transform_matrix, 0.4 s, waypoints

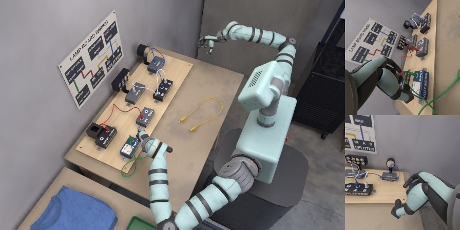R 470 -401 1084, 23 52 -82, 91 -41 0, 24, tips 13 14 90, 14 64 91, 5 37 62. L 506 213 1018, 36 5 -93, -72 64 -25, 24, tips 13 -14 91, 14 -65 92, 5 -36 62. Base. Camera 95 704 2120, 26 -51 -82, -89 -45 0
right matrix: 0.335 0.913 0.232 0.470 0.751 -0.408 0.519 -0.401 0.568 0.000 -0.823 1.084; gripper: 0.024; thumb: 0.013 0.014 0.090; index: 0.014 0.064 0.091; middle: 0.005 0.037 0.062
left matrix: -0.585 -0.724 0.365 0.506 -0.765 0.642 0.048 0.213 -0.269 -0.251 -0.930 1.018; gripper: 0.024; thumb: 0.013 -0.014 0.091; index: 0.014 -0.065 0.092; middle: 0.005 -0.036 0.062
base: 0.000 0.000 0.000

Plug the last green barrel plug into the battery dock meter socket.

right matrix: 0.336 0.913 0.232 0.470 0.752 -0.408 0.518 -0.401 0.567 0.001 -0.824 1.084; gripper: 0.023; index: 0.014 0.065 0.091
left matrix: -0.621 -0.780 0.074 0.492 -0.763 0.581 -0.282 0.201 0.177 -0.232 -0.956 0.981; thumb: 0.013 -0.014 0.090; index: 0.013 -0.065 0.091; middle: 0.005 -0.036 0.063
